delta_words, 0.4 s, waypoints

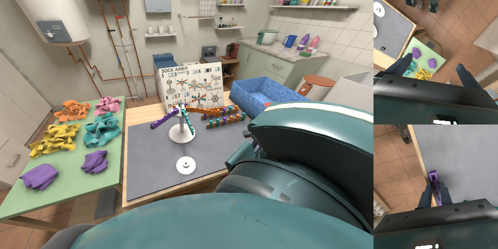R 317 495 331, 0 100 0, -32 0 95, 21. L -409 37 31, 0 100 0, -74 0 -67, 110. Base. Head -42 44. Camera 543, 0 69 72, 100 0 0

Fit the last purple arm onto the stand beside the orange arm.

R down 22 near 1 tipaway 0 L right 0 B500500500 E501500
